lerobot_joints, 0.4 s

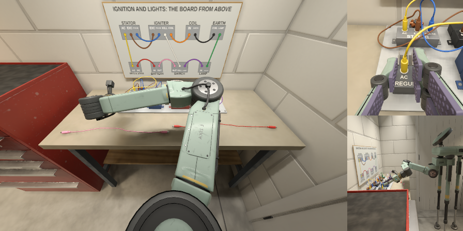R joints 23 107 -86 122 -136 95 98, 753 258 91, 89 0 -45, 1 -100 2, 20. Torso joints 485. Base. Head 0 43. Camera 239 0 439, 73 0 -68, 0 -100 0
{"j1.pos": 22.9, "j2.pos": 106.7, "j3.pos": -86.2, "j4.pos": 122.2, "j5.pos": -136.0, "j6.pos": 95.5, "j7.pos": 98.1, "grip.pos": 17, "t1.pos": 484.5, "forward.pos": 0.0, "left.pos": 0.0, "turn_left.pos": 0.0, "pan.pos": 0.1, "tilt.pos": 43.0}

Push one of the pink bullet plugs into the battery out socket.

{"j1.pos": 26.8, "j2.pos": 111.1, "j3.pos": -77.4, "j4.pos": 122.0, "j5.pos": -118.6, "j6.pos": 95.6, "j7.pos": 80.4, "grip.pos": 42, "t1.pos": 484.5, "forward.pos": 0.1, "left.pos": 0.0, "turn_left.pos": 0.0, "pan.pos": 0.1, "tilt.pos": 43.0}
